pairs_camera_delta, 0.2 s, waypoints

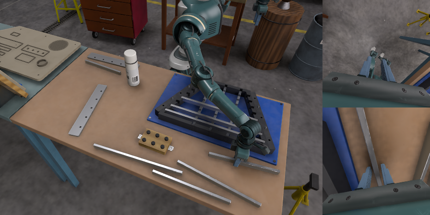R 336 238 1010, -4 74 67, -29 63 -72, 28. L 604 -545 1438, 0 65 76, -9 75 -65, 28. Base. Camera 936, 0 -66 -75

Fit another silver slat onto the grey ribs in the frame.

R: position x=+0 y=+0 z=+0 rotation rx=-0.1 ry=+0.0 rz=+0.0 grip=-28 | base forward=+0 left=+0 turn_left=+0.0
